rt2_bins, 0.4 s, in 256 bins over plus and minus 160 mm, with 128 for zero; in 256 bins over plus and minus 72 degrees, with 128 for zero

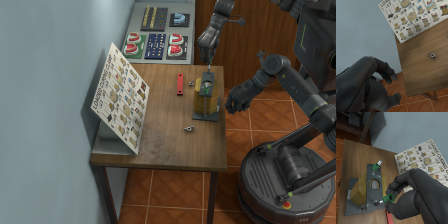R 460 -110 238, 0 0 -100, 75 66 0, 11, tips 15 35 124, 24 61 125, 6 61 125, -10 43 56, -22 41 51. L 430 221 252, 0 0 -100, -100 -1 0, 28, tips 14 -26 124, 24 -68 126, 6 -68 125, -10 -41 66, -22 -39 59. Base. Camera 804 1169 1219, -9 -71 -70, -99 15 -3

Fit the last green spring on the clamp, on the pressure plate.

0 128 128 123 128 128 128 255 128 128 128 128 128 128 128 127 128 128 128 128 128 128 128 128 128 128 128 128 128 182 128 128 128 128 128 128 128 128 128 128 128 128 128 128 128 128 128 128
